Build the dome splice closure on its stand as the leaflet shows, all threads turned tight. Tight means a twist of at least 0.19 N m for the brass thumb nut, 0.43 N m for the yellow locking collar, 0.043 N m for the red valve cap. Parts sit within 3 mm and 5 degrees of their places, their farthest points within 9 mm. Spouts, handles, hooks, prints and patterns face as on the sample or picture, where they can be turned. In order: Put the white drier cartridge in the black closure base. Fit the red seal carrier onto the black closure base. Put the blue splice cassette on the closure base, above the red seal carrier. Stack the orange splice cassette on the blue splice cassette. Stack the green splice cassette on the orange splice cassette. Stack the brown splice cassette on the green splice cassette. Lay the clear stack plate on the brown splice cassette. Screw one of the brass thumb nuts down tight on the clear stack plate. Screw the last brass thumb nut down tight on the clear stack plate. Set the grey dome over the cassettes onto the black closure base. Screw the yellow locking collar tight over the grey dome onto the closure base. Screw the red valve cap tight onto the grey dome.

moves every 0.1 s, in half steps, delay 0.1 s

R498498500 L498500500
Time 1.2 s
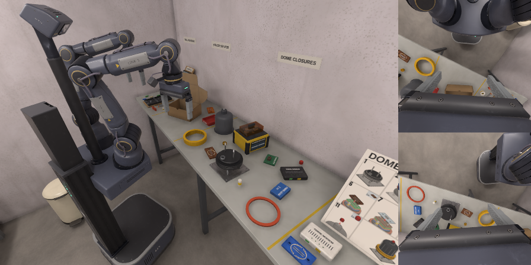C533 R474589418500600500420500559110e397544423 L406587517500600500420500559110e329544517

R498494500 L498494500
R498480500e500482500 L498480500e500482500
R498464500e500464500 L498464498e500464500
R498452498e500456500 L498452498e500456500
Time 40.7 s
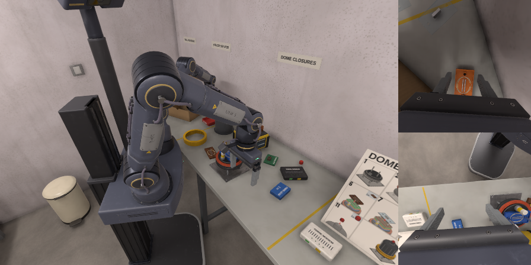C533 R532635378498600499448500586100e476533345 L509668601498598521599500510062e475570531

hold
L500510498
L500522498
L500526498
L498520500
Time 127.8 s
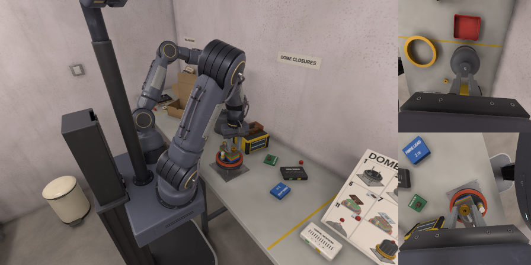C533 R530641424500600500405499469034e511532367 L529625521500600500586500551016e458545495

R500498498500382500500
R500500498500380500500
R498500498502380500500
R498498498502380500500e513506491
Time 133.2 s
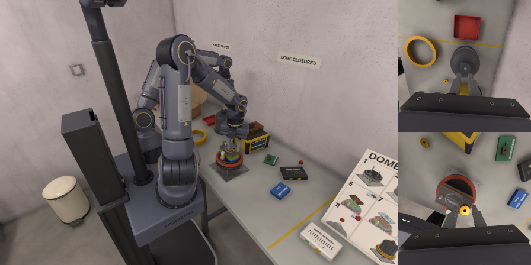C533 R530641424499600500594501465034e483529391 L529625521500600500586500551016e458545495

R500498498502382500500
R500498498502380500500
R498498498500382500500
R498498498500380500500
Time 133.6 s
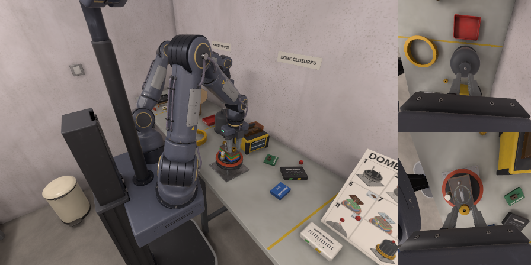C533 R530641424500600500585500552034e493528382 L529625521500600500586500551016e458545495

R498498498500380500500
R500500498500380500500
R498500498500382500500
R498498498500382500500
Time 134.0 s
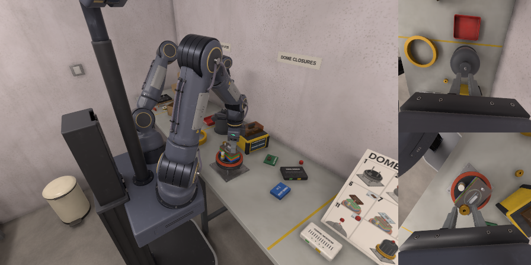C533 R530641424500600500512500599034e499528377 L529625521500600500586500551016e458545495

R498498498500382500500
R500498498500380500500
R500498498500380500500
R498498498500382500500
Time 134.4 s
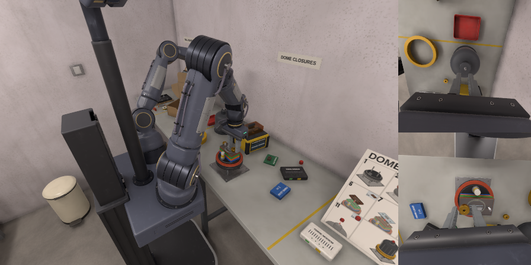C533 R530641424500600500430500571034e504529372 L529625521500600500586500551016e458545495

R498500498500380500500
R498500498500382500500
R498498498500380500500
R500498498500380500500
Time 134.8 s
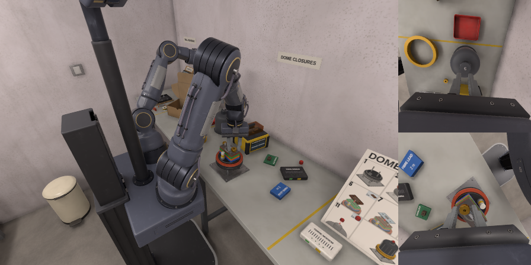C533 R530641424500600500400500491034e509531369 L529625521500600500586500551016e458545495

R500500498500382500500
R498500498500382500500
R498498498500380500500
R498498500500382500500
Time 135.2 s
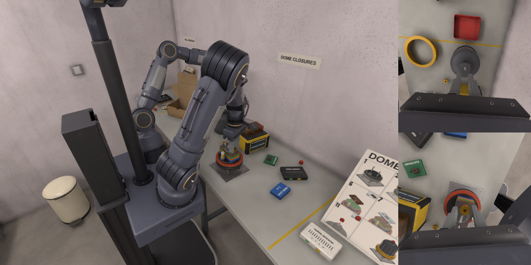C533 R530641424500600500446500416034e513533365 L529625521500600500586500551016e458545495

R498500500500382500500e514508495
R498500498500380500500
R498498498500382500500
R500498498500392500500
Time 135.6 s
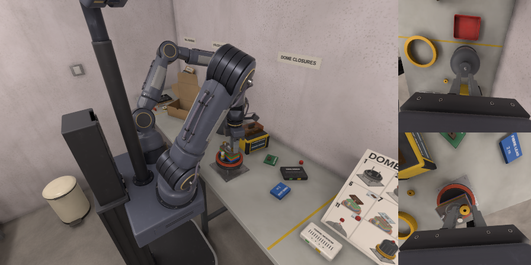C533 R530641424500600500532500405034e516534363 L529625521500600500586500551016e458545495

R500498498500434500500
hold
hold
R498500500502500500467
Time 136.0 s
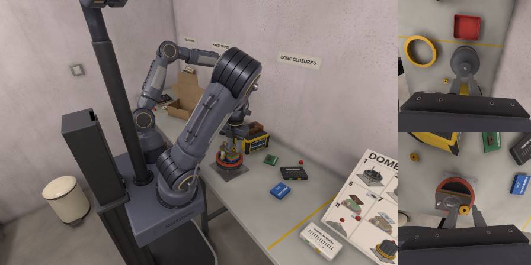C533 R530641424500600499574500433034e519536362 L529625521500600500586500551016e458545495

hold
hold
hold
R498498498
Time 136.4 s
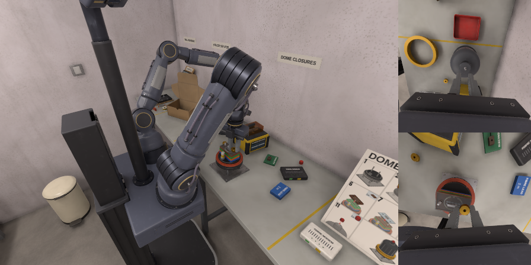C533 R530641424500600500574500433024e519536362 L529625521500600500586500551016e458545495

R498498498500532500500
R498498498500580500500
R498498498500610500500
R498498498500618500500
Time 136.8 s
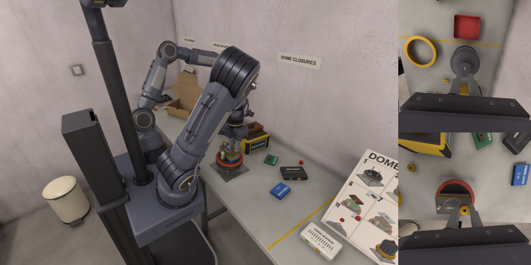C533 R530641424500600500553500415024e517535362 L529625521500600500586500551016e458545495

R498498498500620500500
R498498498500620500500
R498498498500618500500
R498498500500620500500
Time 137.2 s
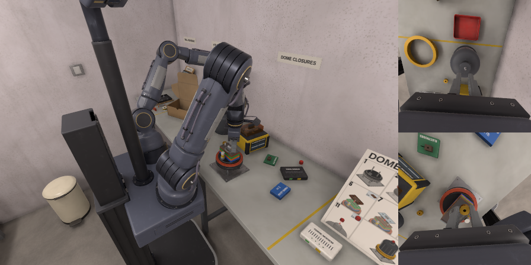C533 R530641424500600500467500405024e514533365 L529625521500600500586500551016e458545495

R498498500500618500500
R498498500500622500500
R498498500500618500500
R498498500500620500500
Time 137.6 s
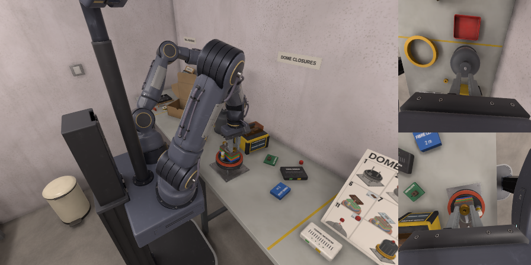C533 R530641424500600500406500467024e510531368 L529625521500600500586500551016e458545495

R498498500500618500500e478492520
R498498500500618500500
R498500500500620500500
R500500500500620500500
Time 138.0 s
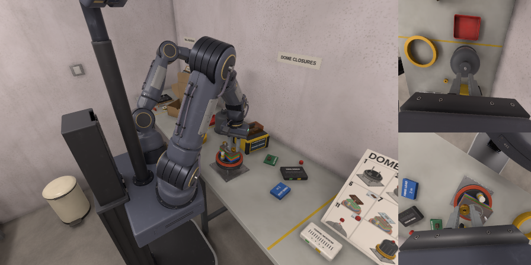C533 R530641424500600499415500553024e505530371 L529625521500600500586500551016e458545495

R500500500500620500500
R500500500500620498500
R500500500500620498500
R500500498500620498500
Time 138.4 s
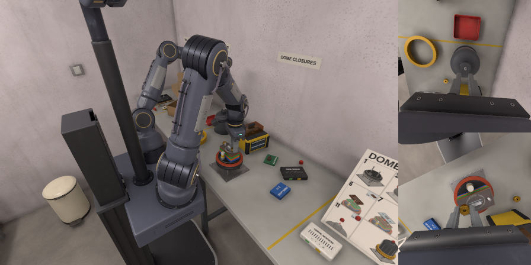C533 R530641424499600500488500599024e501529375 L529625521500600500586500551016e458545495

R500500498500620500500
R500500498500620500500
R500500498500620500500
R500500498500618500500e462500538
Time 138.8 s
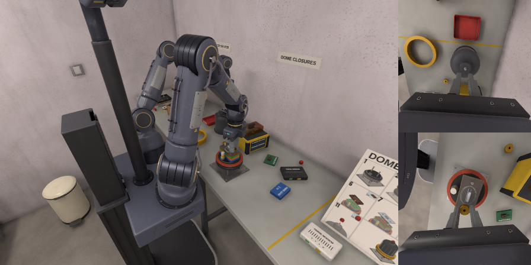C533 R530641424499600500571500571024e495528380 L529625521500600500586500551016e458545495

R500500498498620500500
R498500498498620500500
R498500498498618498500
R498500496498620500510
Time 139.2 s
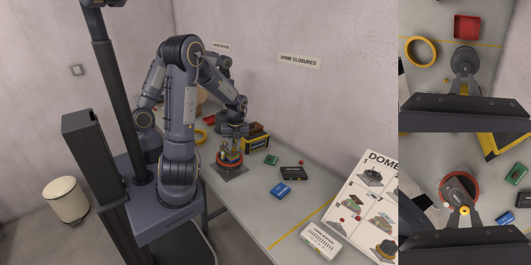C533 R530641424499600500599501489024e487528388 L529625521500600500586500551016e458545495

R498500498500588500500e456514546
R498500498500542498500
hold
hold
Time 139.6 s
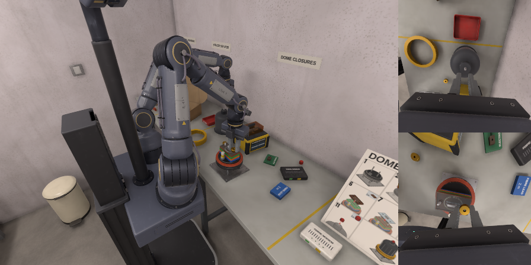C533 R530641424500600500574500433024e478530396 L529625521500600500586500551016e458545495

hold
hold
R498498498500468500500
R498498498500420500500
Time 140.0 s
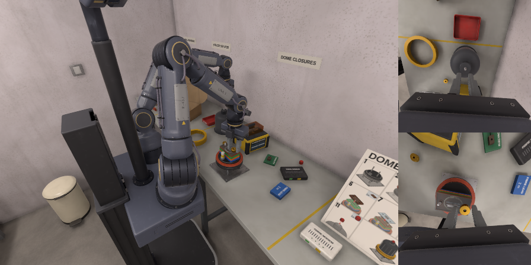C533 R530641424500600500576500435034e478531396 L529625521500600500586500551016e458545495

R500498496500390500500
R500500496500380500500
R500500498500378500500
R500498498500382500500
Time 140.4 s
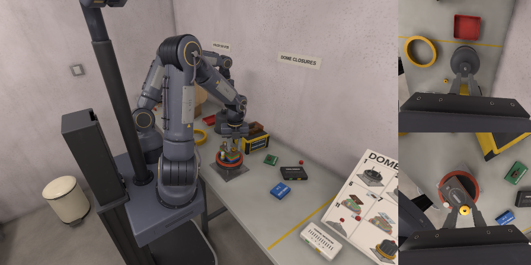C533 R530641424500600500600500510034e486528388 L529625521500600500586500551016e458545495

R500498498500382500500
R498498498500384502500
R498498498500382502500
R498498498502382500500
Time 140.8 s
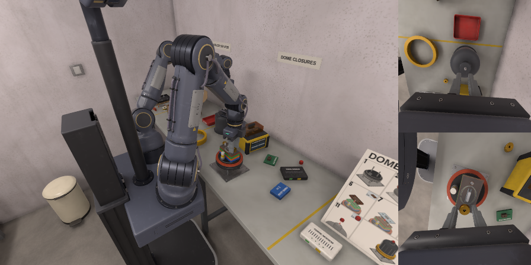C533 R530641424500600499554501584034e494528381 L529625521500600500586500551016e458545495

R498498498502380500500
R500498498500380500500
R500498498500380500500
R498500498500382500500
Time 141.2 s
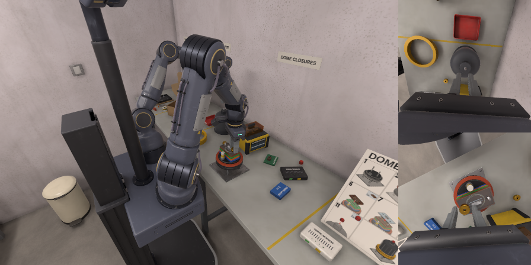C533 R530641424500600500468500595034e500528375 L529625521500600500586500551016e458545495

R498500498500380500500
R498498498500380500500
R498498500500380500500
R498498498500380500500
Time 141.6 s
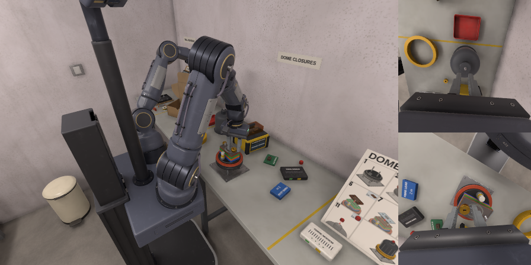C533 R530641424500600500406500534034e505530371 L529625521500600500586500551016e458545495

R500500498500382500500
R500500498500382500500
R498498500500380500500
R498498498500380500500
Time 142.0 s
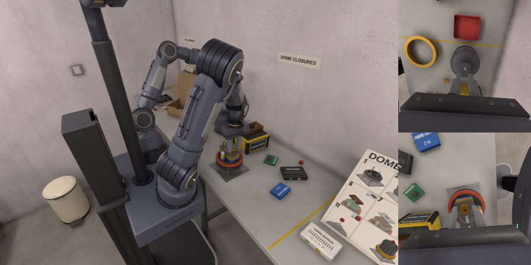C533 R530641424500600500415499448034e510531368 L529625521500600500586500551016e458545495

R498498498500380500500
R498500498502382500500
R500500498502384500500e513506493
R500498498500380500500
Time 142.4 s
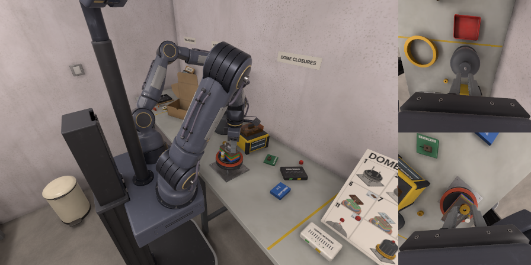C533 R530641424500600500487500401034e514533365 L529625521500600500586500551016e458545495

R498498500500382500500
R498500498500380500500
R498500498500412500500
R498498498500460500500
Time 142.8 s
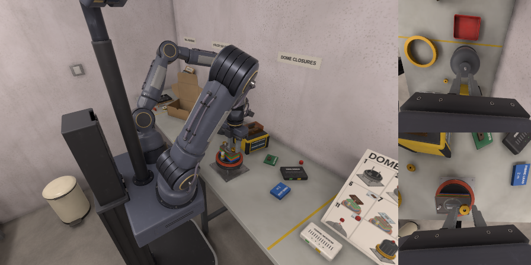C533 R530641424500600500568500426034e517535363 L529625521500600500586500551016e458545495

hold
hold
R498500498500500500466
hold
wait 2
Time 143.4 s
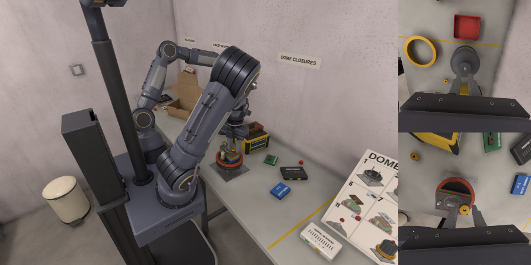C533 R530641424500600500575500433034e518535362 L529625521500600500586500551016e458545495

hold
hold
R500498500500502500500
R500498500500532500500
R500498500500576500500
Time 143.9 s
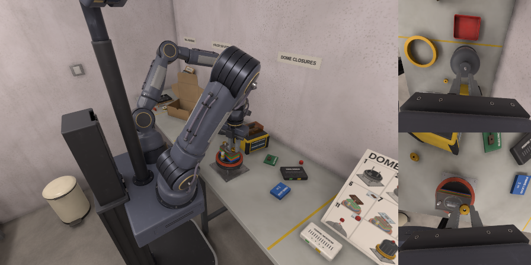C533 R530641424499600499572500431024e518535362 L529625521500600500586500551016e458545495

R500498500500604498500
R500498500500614498500
R500498500500616498500
R500498498500614500500
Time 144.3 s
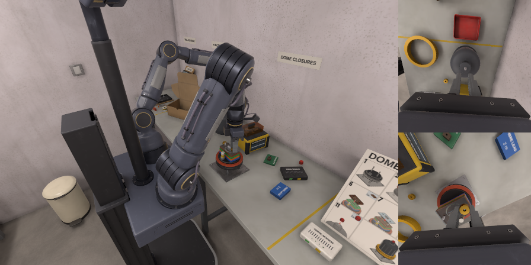C533 R530641424499600500503500400024e515534364 L529625521500600500586500551016e458545495

R500498498500616500500
R500498498500616498500
R500498498500614498500
R498498498500614500500
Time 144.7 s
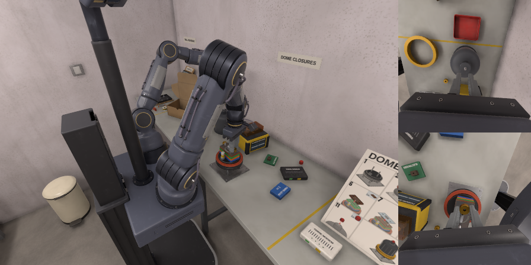C533 R530641424500600500426500433024e512532367 L529625521500600500586500551016e458545495

R498498498500616500500
R498498498500614500500
R498498498500614500500e478494520
R498498498500616500500
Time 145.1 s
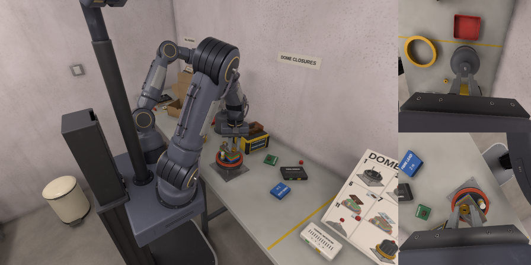C533 R530641424500600500401500514024e508530369 L529625521500600500586500551016e458545495

R498498498500614500500
R498498498500616500500
R498498498500614500500
R498498498500616500500
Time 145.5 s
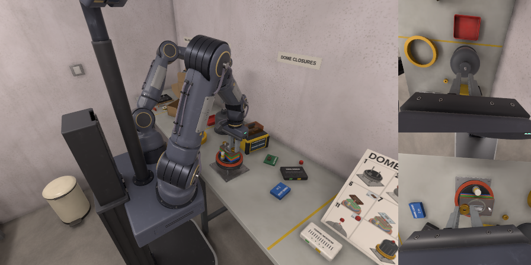C533 R530641424500600500446500584024e503529373 L529625521500600500586500551016e458545495

R498500498500616500500
R498500498500616500500
R498500498500616500500
R498500498500614500500e469500531
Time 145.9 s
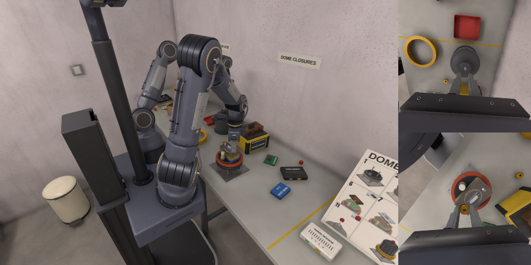C533 R530641424500600500529500596024e498528377 L529625521500600500586500551016e458545495

R498500498500614500500
R498500498500614500500
R498500498500598500500
R498500500500564500500
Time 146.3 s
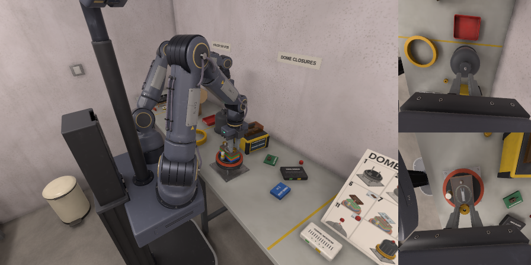C533 R530641424500600500591500541024e491528383 L529625521500600500586500551016e458545495

R498500500500546500500
R498500500500544500500
R498500498500542500500
R498500498500542500500
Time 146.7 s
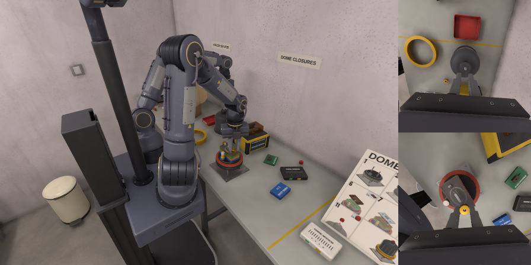C533 R530641424500600500600500504024e487528387 L529625521500600500586500551016e458545495

R498500498500534500500
R498500500500524500500
R498500500500518500500
R498498498500492500500
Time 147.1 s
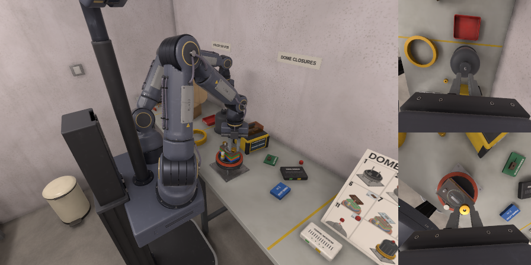C533 R530641424500600500598500482024e485529389 L529625521500600500586500551016e458545495

hold
hold
hold
hold
R498498498500512500500
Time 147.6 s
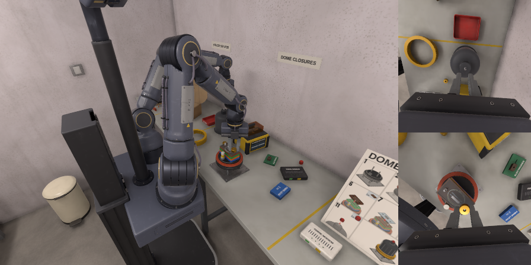C533 R530641424500600500599500486024e485528389 L529625521500600500586500551016e458545495

R498498498500524500500
R498498498500530500500
R498498498500530500500
R498498498500520500500
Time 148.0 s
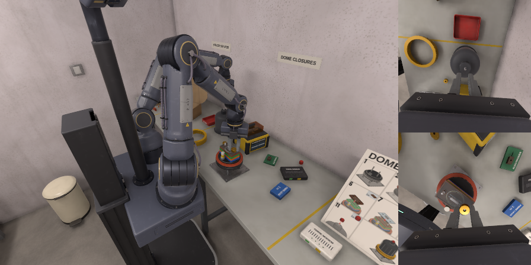C533 R530641424500600500596500471024e483529390 L529625521500600500586500551016e458545495

hold
hold
R498500498502502500511
hold
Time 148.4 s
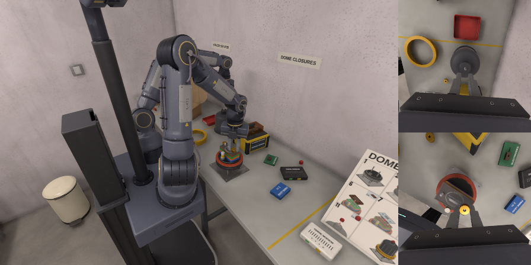C533 R530641424500600500594500466024e482529391 L529625521500600500586500551016e458545495

hold
hold
R500494498500500500506
R500478498500498500500
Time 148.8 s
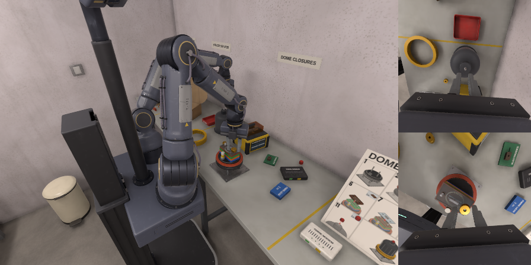C533 R530641424500600500594500465040e483529391 L529625521500600500586500551016e458545495

R498462504500490500500
R498456522500470500500
R498462542500448500500
R496480561500426500500
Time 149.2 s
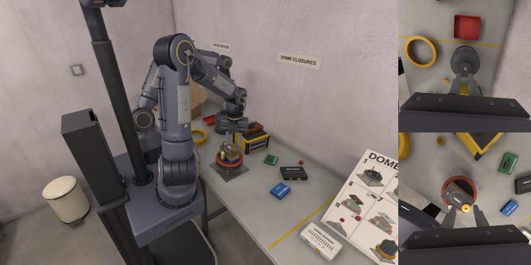C533 R530633428500600500598500480041e481528387 L529625521500600500586500551016e458545495

R493502573500412500500
R493516575500406500500
R495520571500404500500
R495522567502400500500
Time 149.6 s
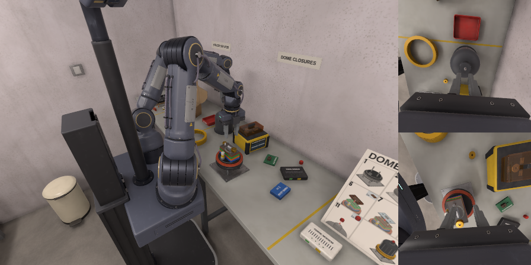C533 R529634443500600499590500544041e487530393 L529625521500600500586500551016e458545495

R492526563502402500500
R492528561502402500500
R494530559502402500500
R494534559502400500500
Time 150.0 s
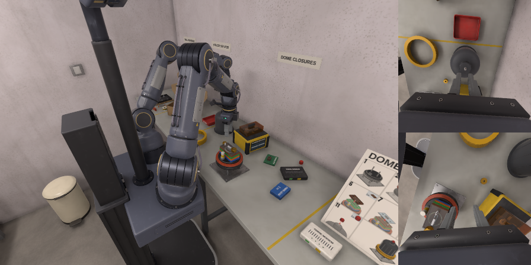C533 R528640458500600500536500593041e495535401 L529625521500600500586500551016e458545495

R494542559500402500500
R492550559500402500500
R492558557502404500500
R491566551502416500500
